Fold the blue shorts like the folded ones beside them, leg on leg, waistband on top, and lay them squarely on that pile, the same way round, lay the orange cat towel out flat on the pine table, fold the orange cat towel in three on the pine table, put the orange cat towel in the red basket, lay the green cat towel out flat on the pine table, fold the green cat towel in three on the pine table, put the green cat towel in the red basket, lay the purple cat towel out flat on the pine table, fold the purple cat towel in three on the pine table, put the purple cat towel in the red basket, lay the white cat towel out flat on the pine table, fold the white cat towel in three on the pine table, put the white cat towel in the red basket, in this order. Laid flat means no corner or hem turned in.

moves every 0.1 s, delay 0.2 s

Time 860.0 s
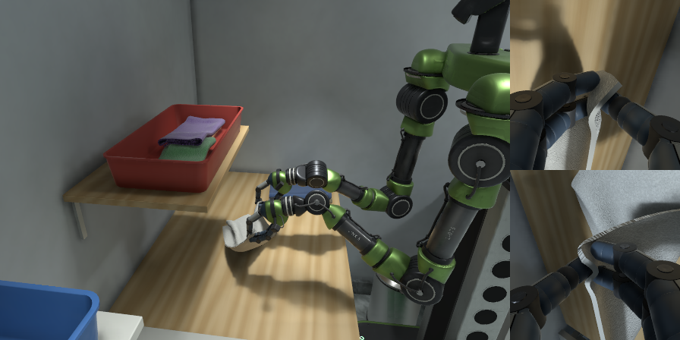C526 R505667523438578508576562482000t500492646i512505647m488504647e631669529 L498668473439579509421439504000t500506645i512495646m488495647e614669426

hold
hold
hold
hold
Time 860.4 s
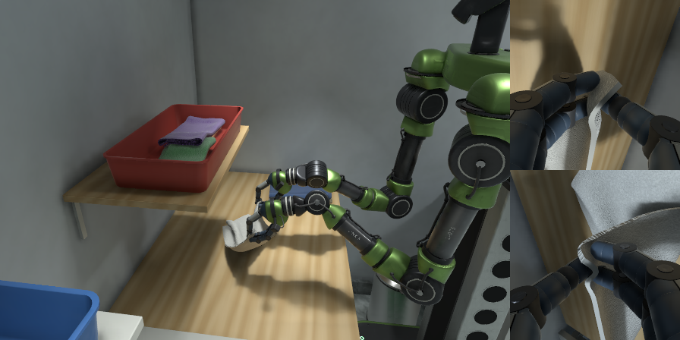C526 R505667523438578508576562482000t500492646i512505647m488504647e631669529 L498668473439579509421439504000t500506645i512495646m488495647e614669426

hold
hold
hold
hold
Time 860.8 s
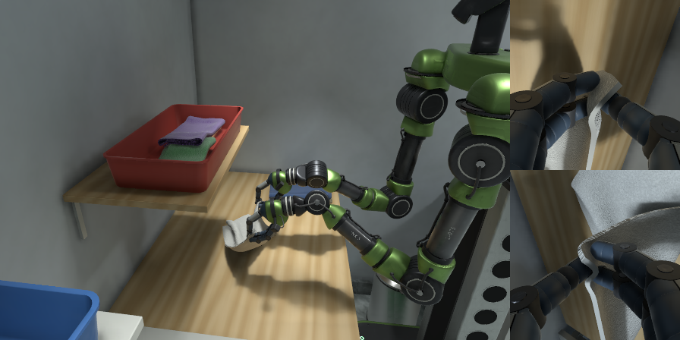C526 R505667523438578508576562482000t500492646i512505647m488504647e631669529 L498668473439579509421439504000t500506645i512495646m488495647e614669426

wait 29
R501500501 L500500499
R501501500 L500500500
hold
R500500499 L501499501
hold
Lt500469479
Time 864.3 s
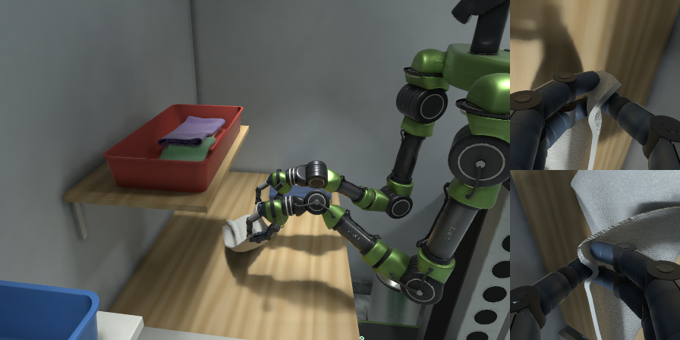C526 R505668522438578508576562482000t500492646i512505647m488504647e631669529 L498668474439579508421439504000t500506645i512495646m488495647e613669427

R501500501 L500500500
hold
hold
hold
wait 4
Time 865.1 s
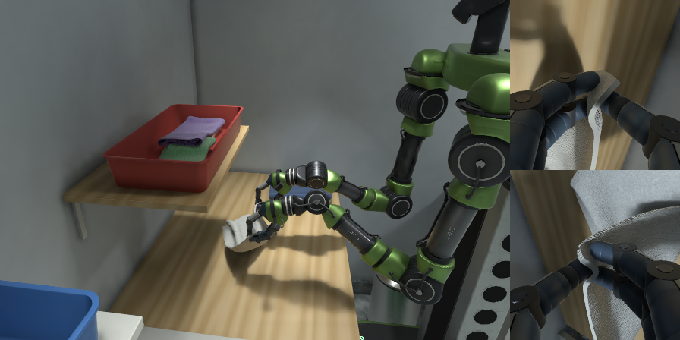C526 R505668522439578509577562482000t500492646i512505647m488504647e631669529 L498668474439579508421439504000t500506645i512495646m488495647e613669427

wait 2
R501498501 L501498500
R501494501e499495500 L501494500e499495500
R501489501e499489500 L501489500e500489500
R500483501e499483500 L500483499e500483500
R501479501e499478500 L500478499e500478500
R501474501e498475500 L500473499e499475501
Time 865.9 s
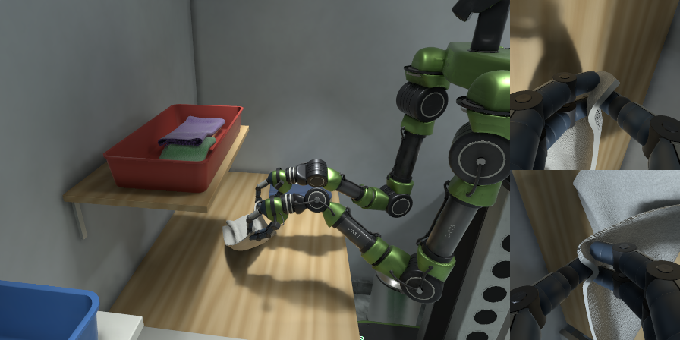C526 R505664522439578509577562482000t500492646i512505647m488504647e630667529 L498665474439579508421438504000t500506645i512495646m488495647e613666427

R501469501e497473500 L501469500e498473502
R501467501e496473499 L501467500e497473502
R500469501e497473500 L501470500e498473501
R501472501e498473500 L500472500e499473501
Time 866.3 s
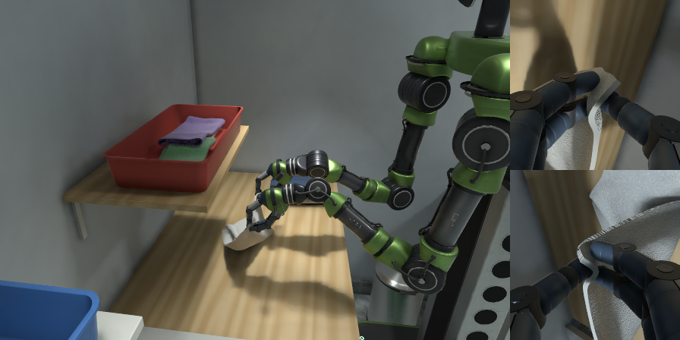C526 R505656522439578509577562482000t500492646i512505647m488504647e630660529 L498656474439579508421439504000t500506645i512495646m488495647e613660427

R501473501e499473500 L500474500e500473500
R501473501e499473500 L500473500e499473500
R501472501e498473500 L501472500e499473500
R501472501e498473500 L501471499e499473501
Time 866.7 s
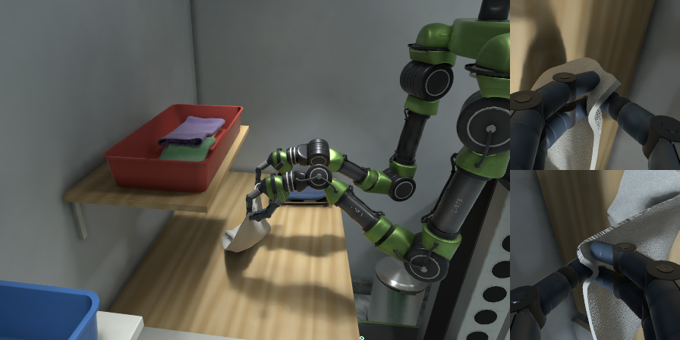C526 R505645522439578509577562482000t500492646i512505647m488504647e630649529 L498645474439579508421439504000t500506645i512495646m488495647e613648427

R501473501e498473500 L501473499e500473500
R501472501e498473500 L500473500e499473500
R501473501e499473500 L500474500e500473500
R501472501e498473500 L500473500e499473500
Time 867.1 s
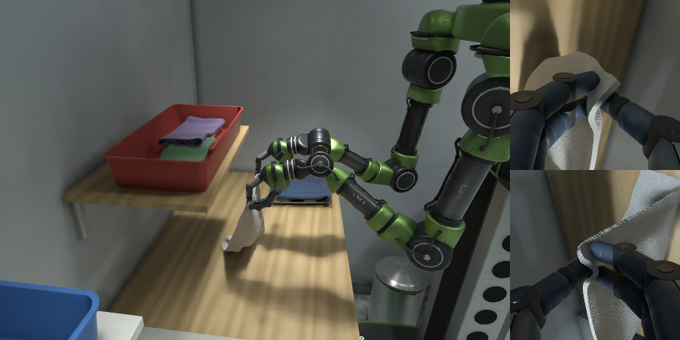C526 R505637522439578509577562482000t500492646i512505647m488504647e630642529 L498637474439579508421439504000t500506645i512495646m488495647e613641427

R501474501e499473500 L501474500e500473500
R501473501e498473500 L501473499e500473500
R501473501e498473500 L501473499e500473500
R501472501e498473500 L501472500e499473500
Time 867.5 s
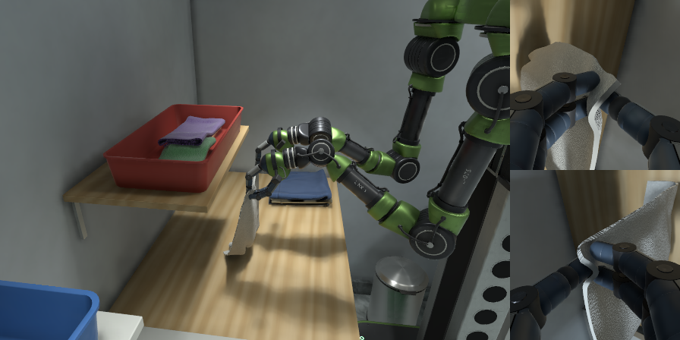C526 R505628522439578509577562482000t500492646i512505647m488504647e630633529 L498628474439579508421439504000t500506645i512495646m488495647e613632427

R501472501e498473500 L501473500e499473500
R501473501e499473500 L501474500e500473500
R501473501e499473500 L500474500e500473500
R501472501e498473500 L500472500e499473500
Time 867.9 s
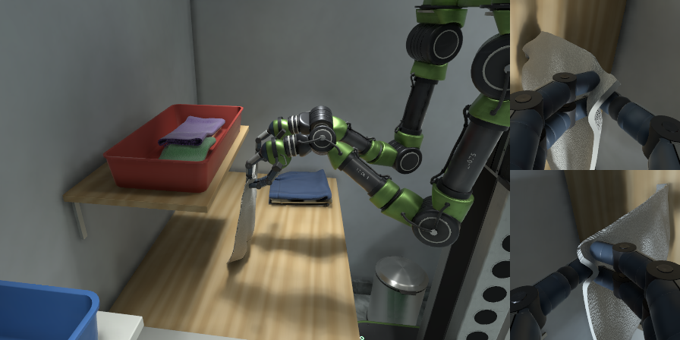C526 R505619522439578509577562482000t500492646i512505647m488504647e630623529 L498619474439579508421439504000t500506645i512495646m488495647e613623427

R501473501e498473500 L501473500e499473500
R501473501e498473500 L501473499e500473500
R501474501e499473500 L501474499e500473500
R501476501e500473500 L501476499e501473500
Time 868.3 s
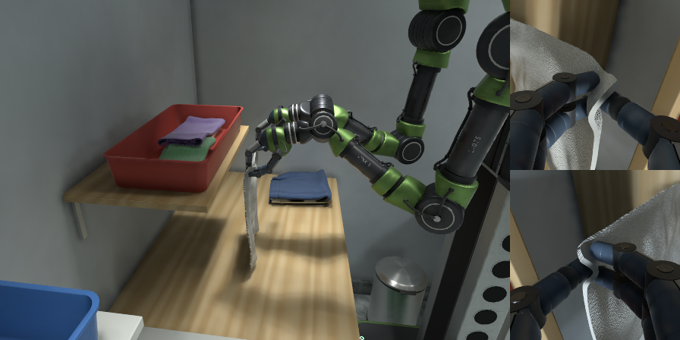C526 R505608522439579509577562482000t500492646i512505647m488504647e630612529 L498608474439579508421439504000t500506645i512495646m488495647e613611427

R501480501e501474500 L501480500e502474499
R501485501e501480500 L501485500e501480499
R501490501e500488500 L501490500e500488500
hold
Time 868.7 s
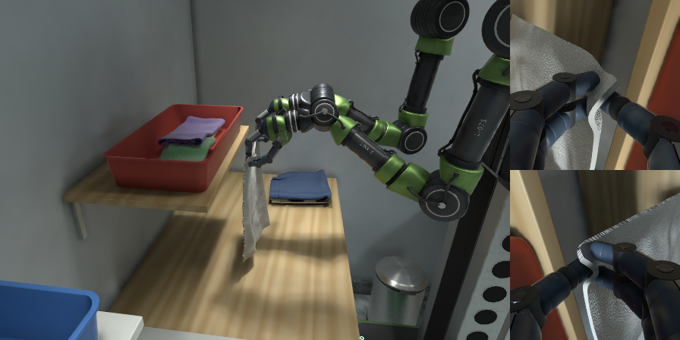C526 R505602522439579509577562482000t500492646i512505647m488504647e630605529 L498602474439579508421439504000t500506645i512495646m488495647e613605427

hold
hold
hold
L501499499
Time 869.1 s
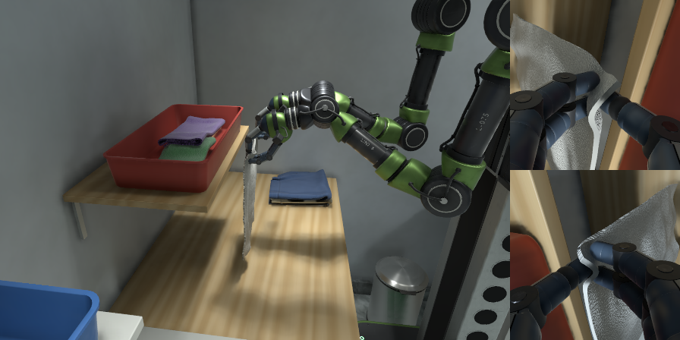C526 R505600522439579509577562482000t500492646i512505647m488504647e631602529 L498600474439579508421439504000t500506645i512495646m488495647e613602427

hold
hold
hold
hold
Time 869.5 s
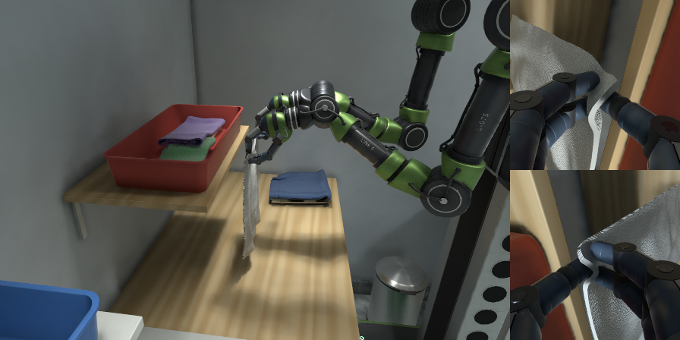C526 R505600522439578509577562482000t500492646i512505647m488504647e631602529 L498600474439579508421439504000t500506645i512495646m488495647e613602427

B500501500
B500509500
B500522500
B500537499
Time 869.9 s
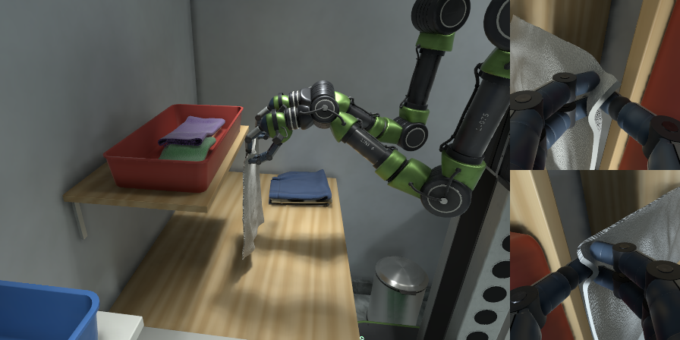C526 R505600522439579508577562482000t500492646i512505647m488504647e630602527 L498600473439579508421439504000t500506645i512495646m488495647e613602425

B501547499
B501551499
B500549499
B500541499
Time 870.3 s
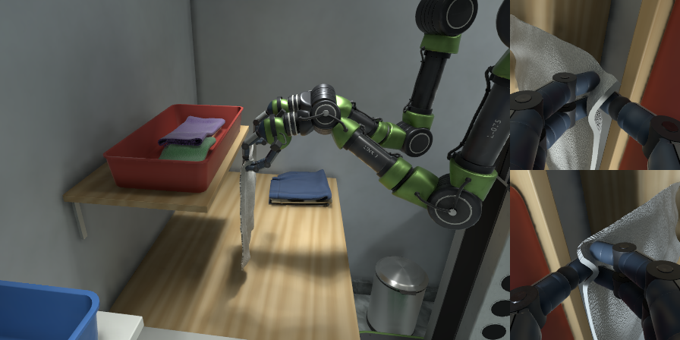C526 R503600506439578509577562482000t500492646i512505647m488504647e628602515 L496600458439579508421439504000t500506645i512495646m488495647e611602413

B500527500
B500511500
hold
hold
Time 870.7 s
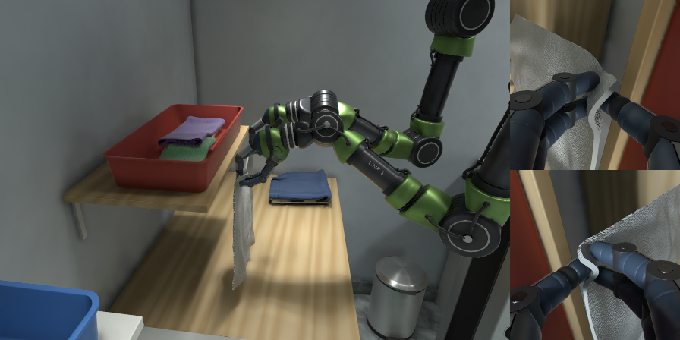C526 R500600488439579510577562482000t500492646i512505647m488504647e626602497 L493600440439579509421439504000t500506645i512495646m488495647e609602395

hold
hold
hold
hold
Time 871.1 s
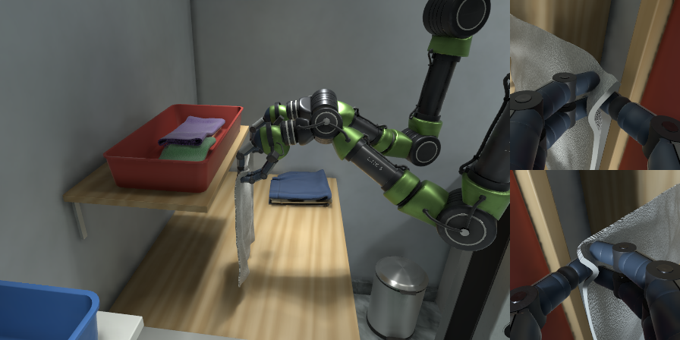C526 R501600493439579509576562482000t500492646i512505647m488504647e626602497 L494600445439579508421439505000t500506645i512495646m488495647e608602395

hold
hold
hold
R501499501 L501499501
